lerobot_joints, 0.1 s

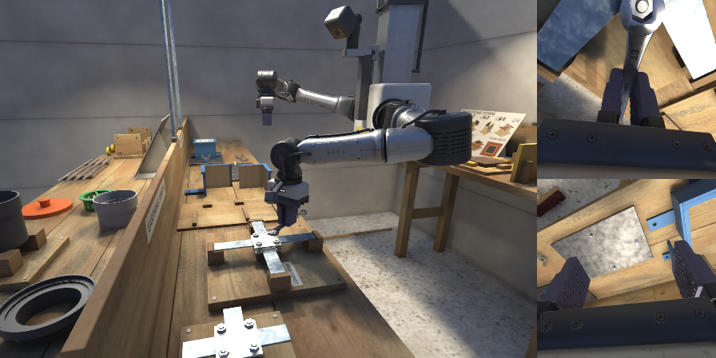R joints 104 29 -86 103 104 -98 75, 483 -84 263, 0 0 -100, 0 100 0, 94. L joints 96 83 -106 107 88 -81 -103, 422 503 72, 0 0 -100, 81 -59 0, 13. Torso joints 241. Base. Camera 462 1196 394, 1 -96 -29, -100 -1 0
{"right_j1.pos": 104.0, "right_j2.pos": 28.8, "right_j3.pos": -85.7, "right_j4.pos": 102.6, "right_j5.pos": 104.4, "right_j6.pos": -97.9, "right_j7.pos": 75.4, "right_grip.pos": 100, "left_j1.pos": 96.1, "left_j2.pos": 83.2, "left_j3.pos": -105.5, "left_j4.pos": 106.7, "left_j5.pos": 88.0, "left_j6.pos": -80.5, "left_j7.pos": -102.5, "left_grip.pos": 14, "t1.pos": 240.9, "forward.pos": 0.0, "left.pos": 0.0, "turn_left.pos": 0.0}

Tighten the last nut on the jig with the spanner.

{"right_j1.pos": 104.0, "right_j2.pos": 28.8, "right_j3.pos": -85.7, "right_j4.pos": 102.6, "right_j5.pos": 104.4, "right_j6.pos": -97.9, "right_j7.pos": 75.3, "right_grip.pos": 100, "left_j1.pos": 95.7, "left_j2.pos": 84.6, "left_j3.pos": -105.0, "left_j4.pos": 107.1, "left_j5.pos": 87.9, "left_j6.pos": -80.8, "left_j7.pos": -111.9, "left_grip.pos": 0, "t1.pos": 240.9, "forward.pos": 0.0, "left.pos": 0.0, "turn_left.pos": 0.0}
